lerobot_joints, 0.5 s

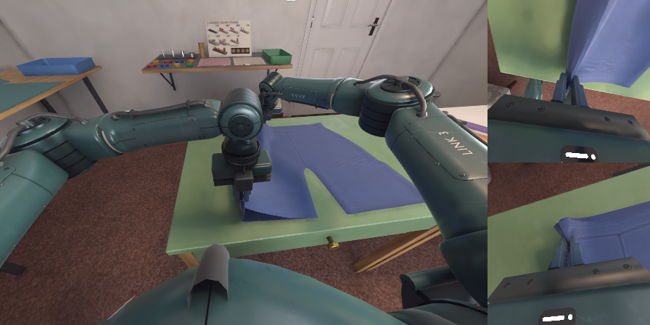R joints 97 19 -109 53 -98 56 -136, 722 -184 211, 54 -5 -84, -7 -100 2, 7. L joints 88 8 -80 107 91 -100 97, 337 -41 231, 0 1 -100, -3 -100 -1, 11. Torso joints 202. Base. Head -9 43. Camera 111 -12 553, 72 -11 -68, -15 -99 0
{"right_j1.pos": 97.3, "right_j2.pos": 19.2, "right_j3.pos": -108.8, "right_j4.pos": 53.2, "right_j5.pos": -97.6, "right_j6.pos": 56.5, "right_j7.pos": -136.0, "right_grip.pos": 7, "left_j1.pos": 88.4, "left_j2.pos": 8.1, "left_j3.pos": -80.5, "left_j4.pos": 106.6, "left_j5.pos": 91.1, "left_j6.pos": -99.7, "left_j7.pos": 96.9, "left_grip.pos": 10, "t1.pos": 202.1, "forward.pos": 0.0, "left.pos": 0.0, "turn_left.pos": 0.0, "pan.pos": -8.5, "tilt.pos": 43.1}

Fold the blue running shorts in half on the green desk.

{"right_j1.pos": 99.0, "right_j2.pos": 22.5, "right_j3.pos": -109.5, "right_j4.pos": 58.1, "right_j5.pos": -99.3, "right_j6.pos": 55.0, "right_j7.pos": -134.4, "right_grip.pos": 5, "left_j1.pos": 92.3, "left_j2.pos": 6.8, "left_j3.pos": -81.0, "left_j4.pos": 104.4, "left_j5.pos": 94.4, "left_j6.pos": -98.7, "left_j7.pos": 97.4, "left_grip.pos": 5, "t1.pos": 202.6, "forward.pos": -0.2, "left.pos": 0.0, "turn_left.pos": 0.0, "pan.pos": -8.5, "tilt.pos": 43.1}
